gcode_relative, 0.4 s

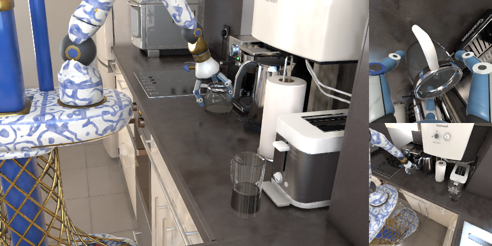R 536 -2 72, 41 5 -91, 90 11 42, 112, tips 0 -65 146, 55 31 147, -55 32 147. Camera 54 -1245 495, 26 89 -38, 96 -27 2

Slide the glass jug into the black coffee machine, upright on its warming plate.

G91 G1 X-1.1 Y-0.2 Z5.7 A0.9 B-1.1 C-5.8 S89.0
M100 (thumb) 0.0 13.7 0.0
M100 (index) -11.1 -5.1 0.0
M100 (middle) 10.7 -6.5 0.0
